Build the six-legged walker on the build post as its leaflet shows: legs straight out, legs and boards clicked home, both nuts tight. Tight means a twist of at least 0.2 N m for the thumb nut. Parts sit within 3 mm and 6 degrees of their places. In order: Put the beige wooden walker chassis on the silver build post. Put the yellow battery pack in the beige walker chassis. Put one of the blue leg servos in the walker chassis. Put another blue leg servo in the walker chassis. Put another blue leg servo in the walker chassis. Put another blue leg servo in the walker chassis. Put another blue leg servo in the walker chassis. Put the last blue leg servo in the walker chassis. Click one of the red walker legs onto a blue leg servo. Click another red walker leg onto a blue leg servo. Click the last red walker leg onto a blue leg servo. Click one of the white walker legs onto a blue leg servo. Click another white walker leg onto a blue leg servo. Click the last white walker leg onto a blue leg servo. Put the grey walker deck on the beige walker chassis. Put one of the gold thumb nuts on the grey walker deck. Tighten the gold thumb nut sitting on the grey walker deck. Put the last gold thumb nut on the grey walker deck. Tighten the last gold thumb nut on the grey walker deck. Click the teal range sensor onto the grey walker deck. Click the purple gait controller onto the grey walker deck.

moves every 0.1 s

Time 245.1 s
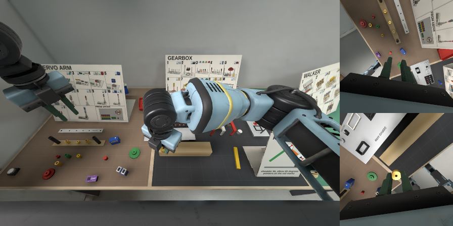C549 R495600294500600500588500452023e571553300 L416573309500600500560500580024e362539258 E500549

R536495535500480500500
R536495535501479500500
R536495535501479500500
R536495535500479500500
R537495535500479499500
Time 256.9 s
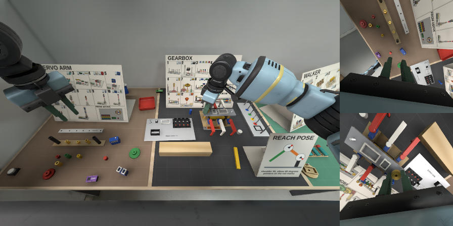C549 R542600340499600501435500424024e601552290 L416573309500600500560500580024e362539258 E500549

R501500498499553501500
R500500498499554500500
R500500499499554500500e499501500
R500500499500553501500
R500500499500553501500
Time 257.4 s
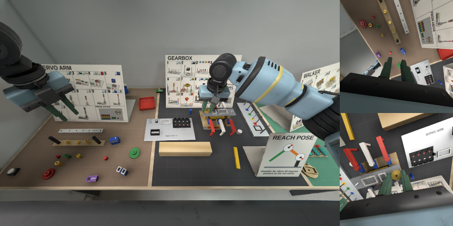C549 R542600340499600501401499516024e601554290 L416573309500600500560500580024e362539258 E500549

R500500499499554500500
R499500500499554500500e499501500
R499500499500553500500
R500500499500553500500
R500499499500554501500
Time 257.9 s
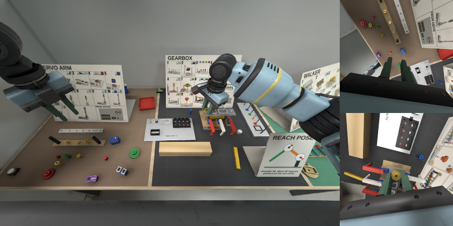C549 R542600340499600501453499588023e600556290 L416573309500600500560500580024e362539258 E500549

R500499499500554501500e499503500
R500499499500550500500
R499499499499531500500
R499500500
R499500500500501500500
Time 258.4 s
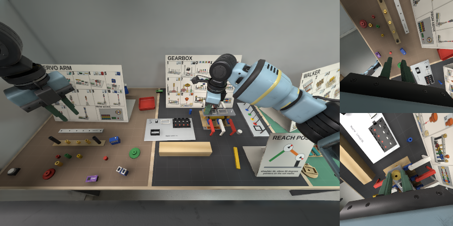C549 R542600340499600500530500596023e600558290 L416573309500600500560500580024e362539258 E500549

hold
R500499499500500500514
R500499499500500500510
hold
R500500500
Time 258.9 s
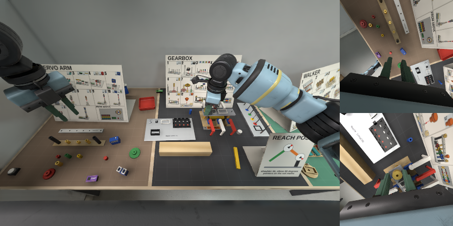C549 R542600340499600501530500596033e600558290 L416573309500600500560500580024e362539258 E500549

R500501501500496500500
R500501501500477500500
R500500500500457499500e501494501
R500499500500448499500
R500500500500447500500
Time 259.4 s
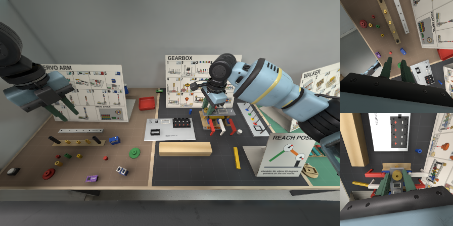C549 R542600340499600501466499594033e600556290 L416573309500600500560500580024e362539258 E500549

R500500500500447500500
R500500500500446499500e501494500
R500500500500446499500
R501500500500447500500
R501500500500447500500
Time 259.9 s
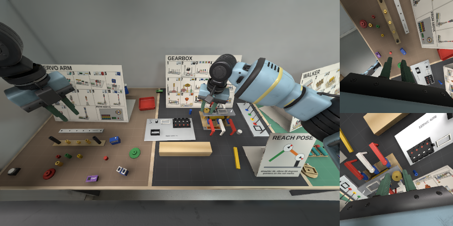C549 R542600340499600501402499520033e601555290 L416573309500600500560500580024e362539258 E500549

R500500500500447499500e500495501
R500500500500446499500
R500500500500446499500
R500500500500447499500
R500500500500447500500e500495501
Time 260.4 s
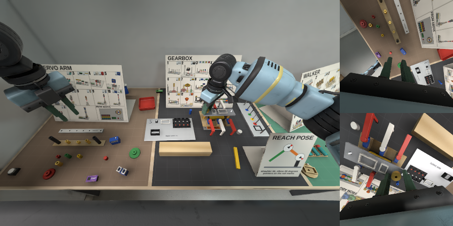C549 R542600340499600501432500427033e601553290 L416573309500600500560500580024e362539258 E500549

R500500500500446500500
R500499501500446499500
R500500500500447499500
R500500500500447500500e501496500
R500500500500446500500
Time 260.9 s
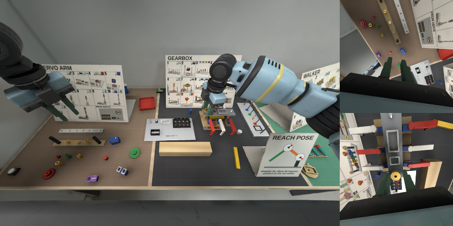C549 R542600340499600500527501404033e601551290 L416573309500600500560500580024e362539258 E500549

R500500500500446499500
R500500500500447499500
R500500500500447500500e501496500
R500500500500446500500
R500500500501446500500
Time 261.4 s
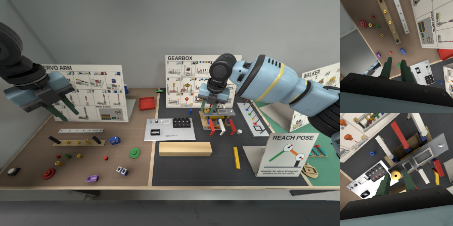C549 R542600340499600500596501474033e602550291 L416573309500600500560500580024e362539258 E500549

R500500500500447499500
R500500500500451499500
R499500500500469500500e501496500
R500500500500489500500
hold
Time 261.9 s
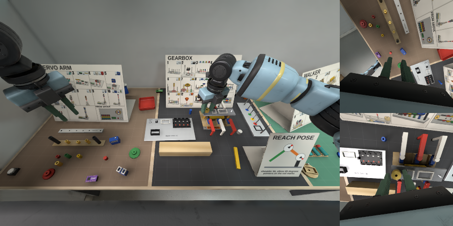C549 R542600340499600500595500531033e602549291 L416573309500600500560500580024e362539258 E500549

hold
R500500500500500500480
hold
hold
hold
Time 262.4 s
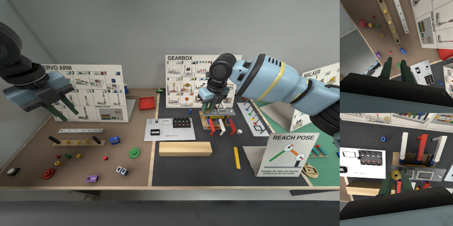C549 R542600340499600500595500531024e602549291 L416573309500600500560500580024e362539258 E500549

R500500500500504500500
R500500500500523500500
R500500500500543501500
R500500500500552501500
R500500500500554501500e500500500
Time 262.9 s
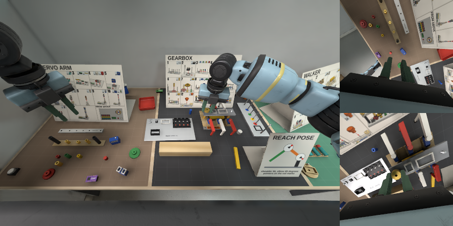C549 R542600340499600500595501468024e601550291 L416573309500600500560500580024e362539258 E500549

R500500500500554501500
R501500500500553501500
R501501500500553500500
R500501500500554500500e501501499
R501500500500554500500
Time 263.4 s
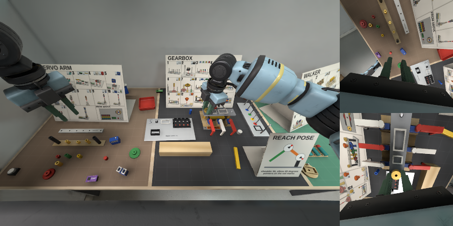C549 R542600340499600501521501402024e601551290 L416573309500600500560500580024e363539258 E500549

R501500499500554500500
R501500499500554500500e499503500
R501500499499553501500
R501500499499553501500e500501500
R501500498499554500500
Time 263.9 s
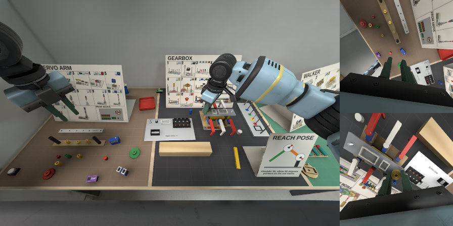C549 R542600340499600501428500431024e601552290 L416573309500600500560500580024e362539258 E500549

R501500498499554501500
R500500498499553501500e499503500
R500500498499553501500
R500501499499554501500
R500501499499554500500e499502500
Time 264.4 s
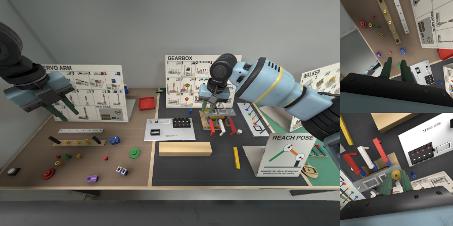C549 R542600340499600501404498526024e601555290 L416573309500600500560500580024e362539258 E500549

R500500499500553500500
R500500499500553500500
R499500499499554500500e499503500
R499500499499554501500
R499500499500553501500
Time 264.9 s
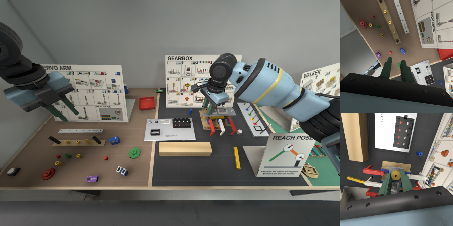C549 R542600340499600501472499596024e601556290 L416573309500600500560500580024e362539258 E500549

R499500499500553500500
R499499499499550500500e498502500
R499500499499531501500
hold
R499500499500501500500
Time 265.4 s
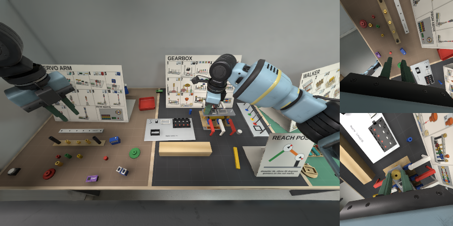C549 R542600340499600500530500595024e600558290 L416573309500600500560500580024e362539258 E500549

hold
R499500499500500500514
R499500500500500500509
R499500500
R500500500500499500500
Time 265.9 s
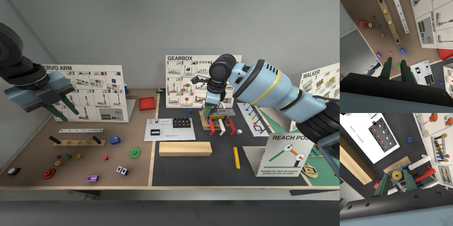C549 R542600340499600501530500595038e600558290 L416573309500600500560500580024e362539258 E500549

hold
hold
R500500500500500500505
R500500500500500500514
R500500500500496500500
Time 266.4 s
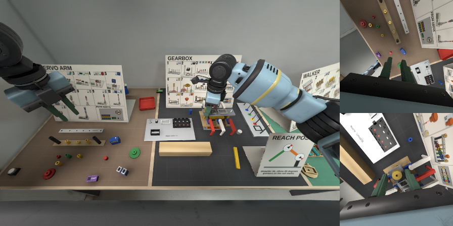C549 R542600340499600501530500596047e600558290 L416573309500600500560500580024e362539258 E500549

R500500500500477500486
R500500500500457500500
R500500500500449499500e501494501
R500500500500447499500
R500499500500446500500
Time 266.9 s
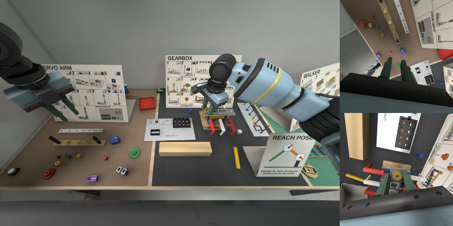C549 R542600340499600501448499585033e600556290 L416573309500600500560500580024e362539258 E500549

R500500500500446500500
R500500500500447499500e500495501
R500500500500447499500
R500499501500446500500
R500500500500446500500e501495500
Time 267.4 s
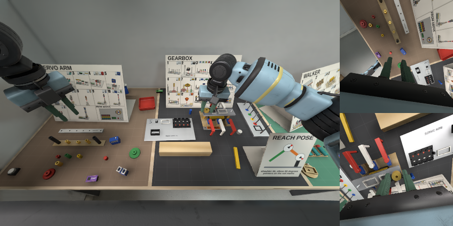C549 R542600340499600501400499499033e601554290 L416573309500600500560500580024e362539258 E500549

R500500500500447499500
R500500500500447499500
R500500500500446499500
R500500500500446500500
R500500500500447500500e502494500
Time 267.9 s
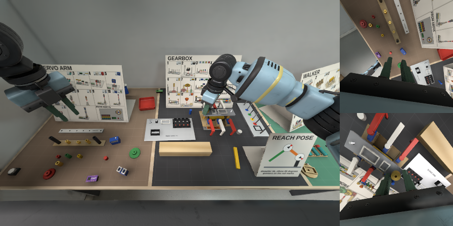C549 R542601340499600500449500414033e601553290 L416574309500600500560500580024e362539258 E500549

R500500500500447499500
R500499500500446499500
R500500500500446499500
R500500500500447500500
R500500500500447500500e501496500
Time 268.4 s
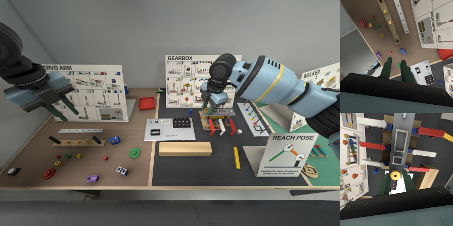C549 R542600340499600500537501407033e601551290 L416573309500600500560500580024e362539258 E500549

R500500500500446499500
R500500500501446499500
R500500500500447500500
R500500500500447500500e501496500
R500500500500446499500
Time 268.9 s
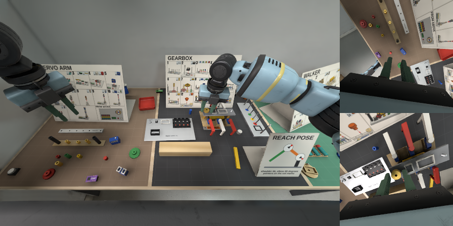C549 R542600340499600501600501494033e602549290 L416573309500600500560500580024e362539258 E500549

R500500500500450499500
R500500500500469500500
hold
hold
hold
R500500500500500500480
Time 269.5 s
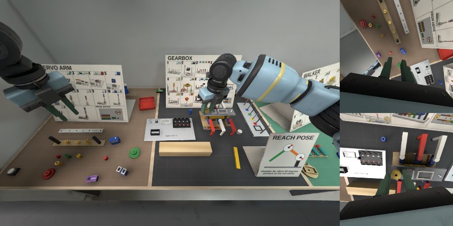C549 R542600340499600501595501531033e602549290 L416573309500600500560500580024e362539258 E500549

hold
hold
hold
R500500500500512500500
R500500500500534500500
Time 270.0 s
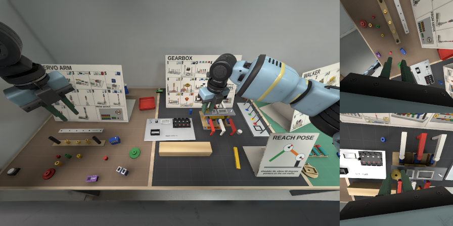C549 R542600340499600501596501529025e602549290 L416573309500600500560500580024e362539258 E500549

R500500500500549500500e500499500
R500500500500553501500
R500500500500554501500
R501500500500554501500
R500500500500553501500e500501500
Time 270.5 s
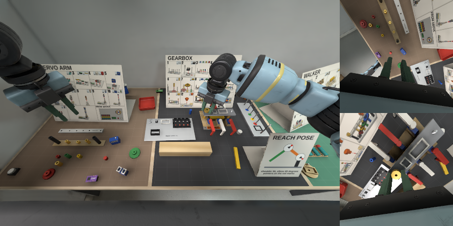C549 R542600340499600501574501432025e601551290 L416573309500600500560500580024e362539258 E500549

R500500500500553501500
R501500500500554501500
R501500499500554501500e500501500
R501501499500554500500
R501500499499554500500
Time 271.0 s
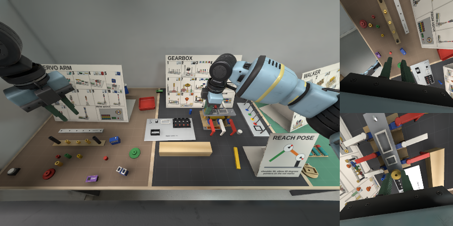C549 R542600340499600502481501402025e602551290 L416573309500600500560500580024e362539258 E500549

R501500499499553501500
R501500498499553501500e500501500
R501500498499554501500
R501500498499554501500
R500500498499553501500e499502500
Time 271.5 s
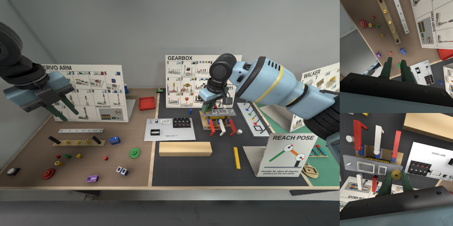C549 R542600340499600502406500466025e601553290 L416573309500600500560500580024e362539258 E500549

R500500498499553501500
R500500499499554501500
R500500499499554501500e499503500
R499500499499553500500
R499500498499553500500
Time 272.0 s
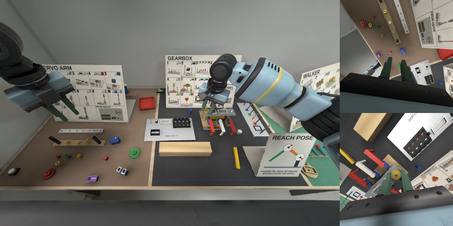C549 R542600340499600501422499562025e601555290 L416573309500600500560500580024e362539258 E500549

R499500498500554500500e499503500
R499500498500554501500
R499499499499553501500
R499499499499553501500e498503501
R499499499499541501500
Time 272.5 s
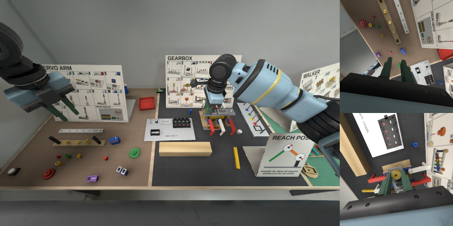C549 R542600340499600501513499599025e600557290 L416573309500600500560500580024e362539258 E500549

R499499499500520500500
hold
hold
R499499499499499500515
R499499499499499500508
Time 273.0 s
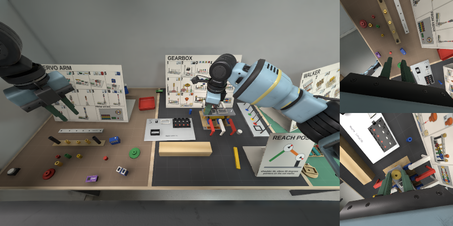C549 R542600340499600501530500595033e600558290 L416573309500600500560500580024e362539258 E500549

R500500500500500500500
hold
R500500500500496500500
R500500500500477500500
R500500500500457500500
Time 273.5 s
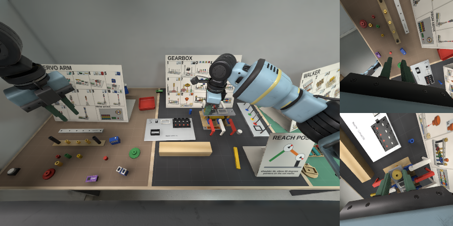C549 R542600340499600501515500599033e600557290 L416573309500600500560500580024e362539258 E500549

R500500500500448500500e502494500
R500500500500447499500
R500499500500447499500
R500500500500446500500
R500500500500446500500e502494500
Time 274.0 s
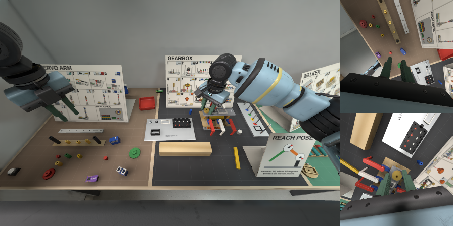C549 R542600340499600501424499565033e601556290 L416573309500600500560500580024e362539258 E500549

R501500500500447499500
R501500501500447499500
R500500500500446499500
R500500500500446500500
R500500500500447500500e501495500
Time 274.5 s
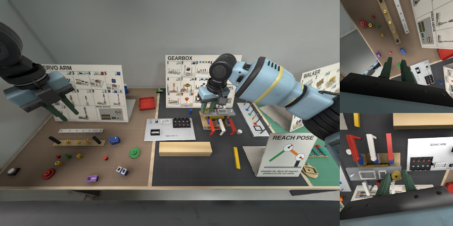C549 R542600340499600501405499469033e601554290 L416573309500600500560500580024e362539258 E500549

R500500500500447499500
R500500500500446499500
R500500500500446499500
R500500500500447499500e501495500
R500500500500447500500
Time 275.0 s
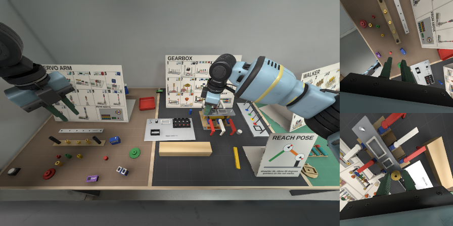C549 R542600340499600501477500403033e601552290 L416573309500600500560500580024e362539258 E500549

R500500500500446500500
R500500500500446499500
R500500500500447499500
R500500500500447500500e501495500
R500500500500446500500
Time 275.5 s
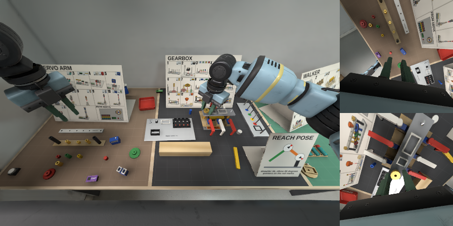C549 R542601340499600500571501429033e602550290 L416573309500600500560500580024e362539258 E500549

R500499500500446499500
R500500500500447499500
R500500500500447500500
R500500500500450500500e501496500
R500500500500469500500
